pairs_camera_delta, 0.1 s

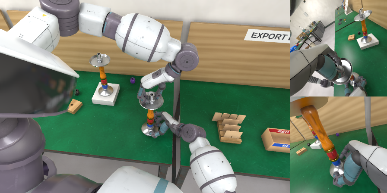R 30 159 1011, -78 41 48, 3 -73 68, 37, tips 22 18 143, 22 98 144, 9 54 93. L 29 5 847, 0 68 73, 99 -10 9, 22, tips 27 -37 154, 34 -80 155, 8 -78 154. Base. Camera 865, 1 -69 -73

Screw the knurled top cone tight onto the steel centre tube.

R: position x=-1 y=+7 z=+5 rotation rx=-0.8 ry=-0.1 rz=-0.4 grip=-3 thumb thumb_x=-5 thumb_y=+2 thumb_z=+0 index index_x=-2 index_y=-2 index_z=+0 middle middle_x=+0 middle_y=+0 middle_z=+0 | L: position x=+0 y=-1 z=+1 rotation rx=+0.0 ry=-0.8 rz=-0.9 grip=-1 thumb thumb_x=-1 thumb_y=-1 thumb_z=+0 index index_x=+0 index_y=+0 index_z=+0 middle middle_x=+0 middle_y=-1 middle_z=+0 | base forward=+0 left=+0 turn_left=+0.0
